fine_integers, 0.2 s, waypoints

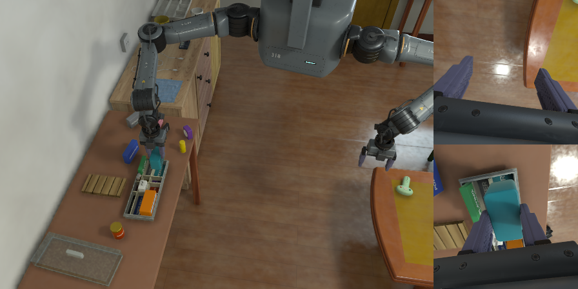R 488 -428 796, 0 0 -100, -26 97 0, 42. L 187 399 746, 0 0 -100, -14 99 0, 94. Base. Camera 1331 202 1974, -62 -26 -74, -37 93 -2
48770,-42778,79627,4072,-31141,-25,4229,18689,39863,74557,2243,-31327,26,9400,0,0,0

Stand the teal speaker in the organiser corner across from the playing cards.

48769,-42777,78727,4088,-31143,-24,3847,18708,39855,74559,2244,-31330,27,9400,4,-8,2
